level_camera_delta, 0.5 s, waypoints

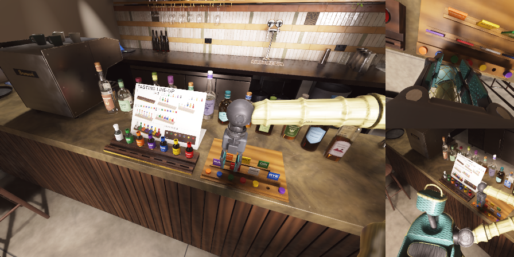R 149 502 455, -1 100 0, 95 1 -32, 40. Base. Head -16 36. Camera 616, 0 59 81, 100 0 0

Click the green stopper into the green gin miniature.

R514542494499499499500 B500500500
